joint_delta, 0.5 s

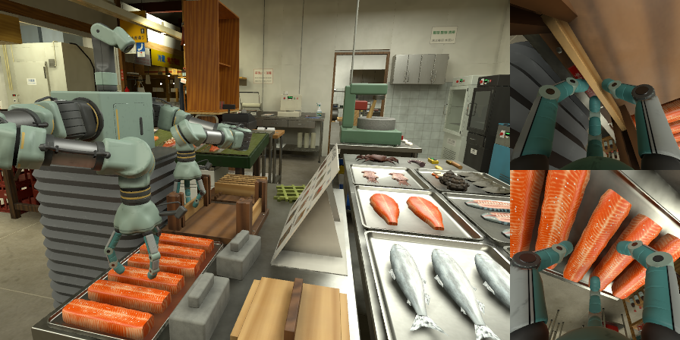R joints 103 74 -117 126 -122 91 -65, 360 -367 59, 0 1 -100, 0 -100 -1, 70, tips 0 -44 147, 37 21 147, -37 21 147. L joints 75 13 -87 133 -146 125 75, 295 12 64, 3 0 -100, 100 0 3, 22, tips 0 20 146, 16 -10 146, -16 -10 146. Torso joints 326. Base. Camera 743 -902 427, -23 94 -24, 97 24 1

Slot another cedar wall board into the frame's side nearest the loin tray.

R500500500500500500500501t500500500i500500500m500500500 L544498540509560513460502t500501500i501500500m499500500 B500500500
